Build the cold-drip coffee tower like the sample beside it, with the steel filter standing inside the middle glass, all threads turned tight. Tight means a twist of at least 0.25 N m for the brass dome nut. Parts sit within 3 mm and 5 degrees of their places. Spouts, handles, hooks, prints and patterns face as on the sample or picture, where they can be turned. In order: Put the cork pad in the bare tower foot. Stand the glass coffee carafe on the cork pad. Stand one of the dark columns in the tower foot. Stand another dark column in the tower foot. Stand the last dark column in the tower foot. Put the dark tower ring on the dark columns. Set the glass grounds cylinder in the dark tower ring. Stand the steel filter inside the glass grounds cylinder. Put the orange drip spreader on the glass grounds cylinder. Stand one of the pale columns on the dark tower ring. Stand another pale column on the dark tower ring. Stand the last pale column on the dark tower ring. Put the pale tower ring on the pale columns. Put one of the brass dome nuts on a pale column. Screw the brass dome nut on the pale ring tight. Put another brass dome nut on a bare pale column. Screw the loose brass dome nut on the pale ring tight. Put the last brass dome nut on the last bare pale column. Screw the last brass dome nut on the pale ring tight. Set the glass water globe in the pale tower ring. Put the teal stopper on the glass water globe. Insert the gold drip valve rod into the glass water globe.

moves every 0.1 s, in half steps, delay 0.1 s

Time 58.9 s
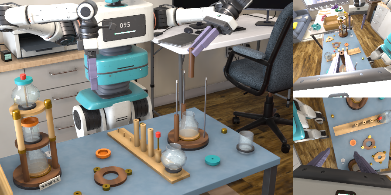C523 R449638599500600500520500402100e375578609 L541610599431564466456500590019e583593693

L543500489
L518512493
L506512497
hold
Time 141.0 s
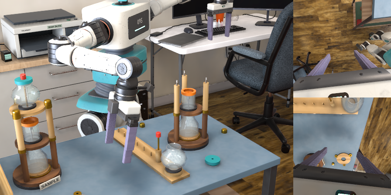C523 R473667521483598491547500412125e428600576 L588639756500600501415500447100e549593815

R428544439496482504500
R427548443496482504500
R427552448497482503500
R434556456497486503500
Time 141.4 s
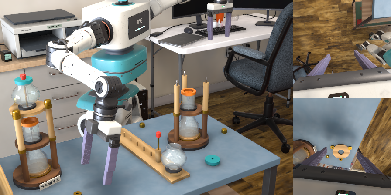C523 R458677507481597487559500419125e426603576 L588639756500600501415500447100e549593815

R445558467497490503500
R468550481496492501500
R489534491
R497518497
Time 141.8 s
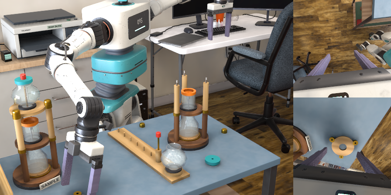C523 R446689500481597483566500425125e426606576 L589639756500600501415500447100e549593815

hold
hold
hold
R500508500
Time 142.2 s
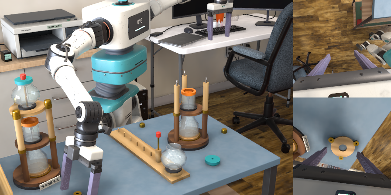C523 R445691499481597482566500425125e426607576 L588639756500600501415500447100e549593815

R501518499
R500526497501500501500
R500530500
R501524499
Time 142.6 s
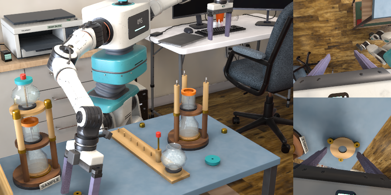C523 R445696499480597483566501425125e429608576 L588639756500600501415500447100e549593815

R500516500
R500508500
hold
hold
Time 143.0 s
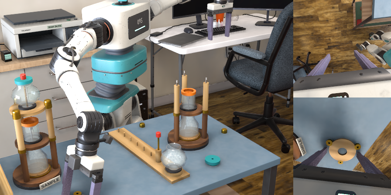C523 R445699499480597483566500425125e431609576 L589639756500600501415500447100e549593815

R500500500500500500476
hold
hold
hold
R500498500
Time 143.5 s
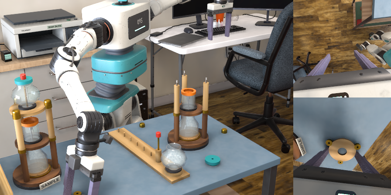C523 R445699499480597483566500425110e431609576 L588639756500600501415500447100e549593815

R500486500
R504470501
R517446506501494499500
R532426510500486500500
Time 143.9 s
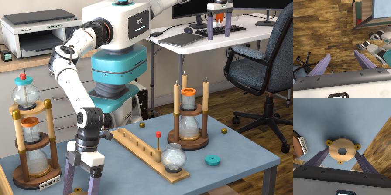C523 R446694499480597483567501425110e429608576 L588639756500600501415500447100e549593815

R551424517500478500500
R565430526500472500500
R575436533500468500500
R577440536501466501500
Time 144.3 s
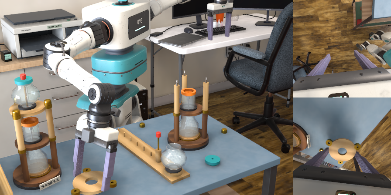C523 R458678504484597479579500439110e424605577 L589639756500600501415500447100e549593815

R577444539501466501500
R576448543501466499500e506484500
R573452546501464499500e506484500
R572454547500464500500e510486499
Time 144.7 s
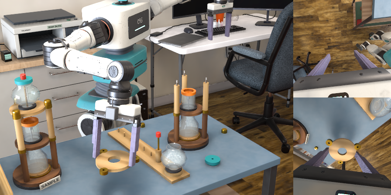C523 R475665513490597476593500462110e424602577 L589638756500600501415500447100e549593815

R567458549500464500500
R566458550501464499500
R565460552503466500500
R565460554500466500500
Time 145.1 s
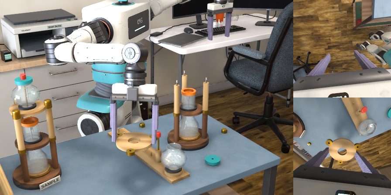C523 R490656524497597474599500489110e426600577 L588639756500600501415500447100e549593815

R562462557500464500500
R559462557500464500500
R556464560503464500500
R556464563501464499500e524480499
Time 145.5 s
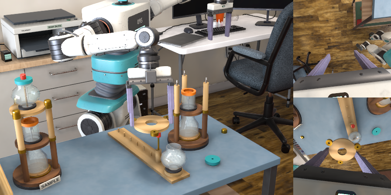C523 R504647536504597474599501517110e430597576 L588639756500600501415500447100e549593815

R555466564500466500500e518476502
R552466564500466500500
R549466567501464501500
R547468568503464500500
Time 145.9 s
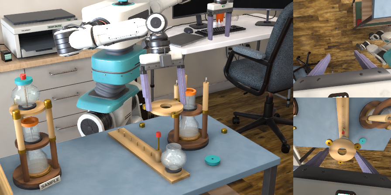C523 R516640551510597476590501543110e435592576 L589639756500600501415500447100e549593815

R546468570501464499500
R543470573500464500500
R540470575500464500500
R539470577501466499500e525476506
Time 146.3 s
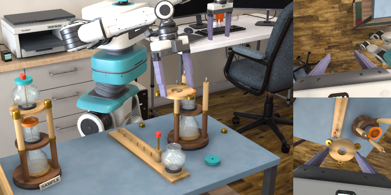C523 R525633567516597480575501566110e441588577 L588639756500600501415500447100e549593815

R537472578501466499500e527474507
R535474581500464500500e531476509
R532476584500464500500
R529476584500466500500
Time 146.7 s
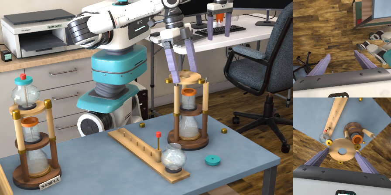C523 R533627584521597485554501584110e448583578 L588639756500600501415500447100e549593815

R522482577500468500500
R515492567503474500500
R508510543503484500500
R504524521500492500500
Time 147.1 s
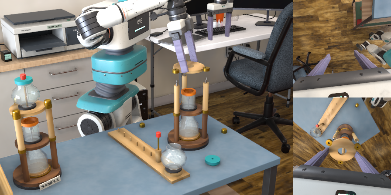C523 R538624600524597491535500594110e454580580 L589639756500600501415500447100e549593815

R503530506
R500530500
R499518499501500499500
hold
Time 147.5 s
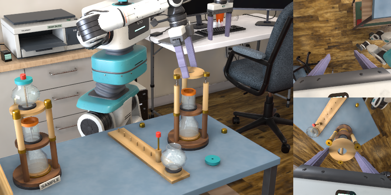C523 R538630602524597491533501594110e455582579 L589639756500600501415500447100e549593815

hold
hold
hold
R501500501
R501502501
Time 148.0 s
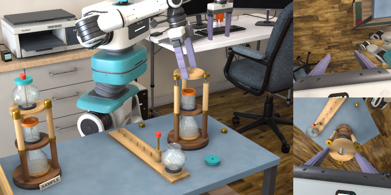C523 R538630602524597491533500594110e454582579 L589639756500600501415500447100e549593815

R501506501
R500510500e499496501
R500512500
R500510500
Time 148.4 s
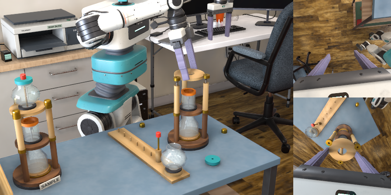C523 R538632602524597491533500594110e454582579 L589639756500600501415500447100e549593815

hold
hold
hold
R500510500
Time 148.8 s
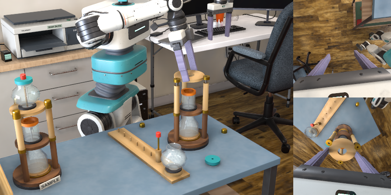C523 R538633602524597491533500594110e454582579 L589639756500600501415500447100e549593815

R500518500
R500518500
R500514500
hold
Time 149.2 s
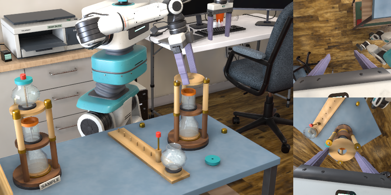C523 R538636602524597491533500594110e454584579 L589639756500600501415500447100e549593815

hold
hold
R500502500500500500510
R500502500500500500508
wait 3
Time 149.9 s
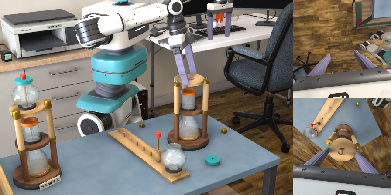C523 R538637602525597491533500594110e454584578 L588639756500600501415500447100e549593815

R500500500
R500492500
R500478500
R493468504501504504500
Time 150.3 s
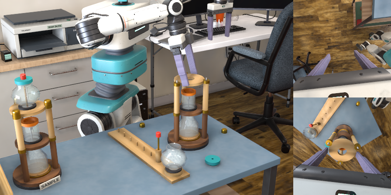C523 R538636602524597491533500594118e454584578 L588639756500600501415500447100e549593815

R480464514503510509500
R466470522506516514500
R453484529508522520500
R445498535511526523460
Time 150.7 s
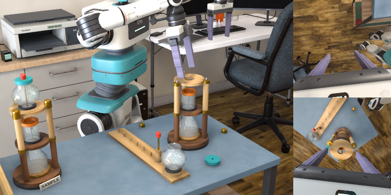C523 R534629605518598492540500592118e455580580 L589639756500600501415500447100e549593815

R443508539514526523460e500490503
R443514539514526523460e494494500
R443522539515526521500e492504497
R443528539517526520460
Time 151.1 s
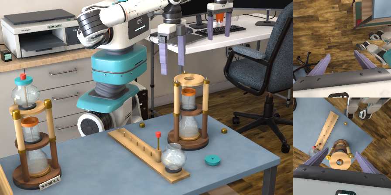C523 R522630613500600499557500582103e455578580 L589639756500600501415500447100e549593815

R443536539517526520468
R444544540520526520500
R446552542521526519500
R447562541520526517500
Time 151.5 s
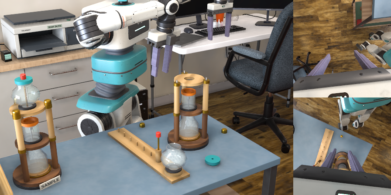C523 R509638622487598514573500569050e452583578 L588639756500600501415500447100e549593815

R449574539520526514500e463540488
R453584538518524513500e462540490
R462592532517520511500e466540491
R470598527515516507500
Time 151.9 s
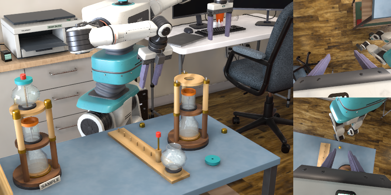C523 R498655630480593531585501553050e444592576 L588639756500600501415500447100e549593815

R477600520510512504500
R483600514506508503500
R489596508504504501500
R494582503503502500500
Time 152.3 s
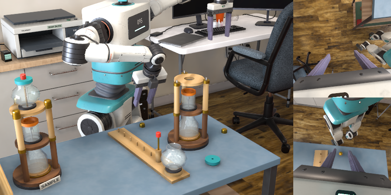C523 R492677635479589541589501545050e441601575 L588639756500600501415500447100e549593815

R499558501e514512500
R500534500500502500500e511504500
Re503500500
R501502499
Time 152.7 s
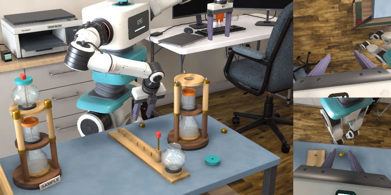C523 R491690636479588543590501544050e444604574 L589639756500600501415500447100e549593815

hold
R500500500
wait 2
R500508500
R500518500499500499500
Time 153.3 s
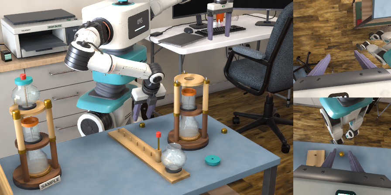C523 R491691636479588543590500543050e444604574 L588639756500600501415500447100e549593815

R500526500
R500528500
R500524500
R500516500
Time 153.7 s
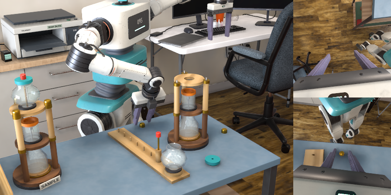C523 R492696636480588542590500543050e445606574 L588639756500600501415500447100e549593815

R500508500
hold
hold
R500500500501500499464
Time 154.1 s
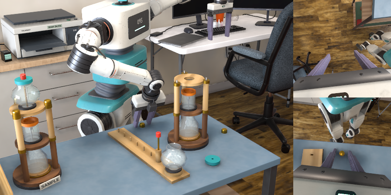C523 R491698636480588542590500544050e446606574 L588639756500600501415500447100e549593815

hold
R500500500500500500500
hold
hold
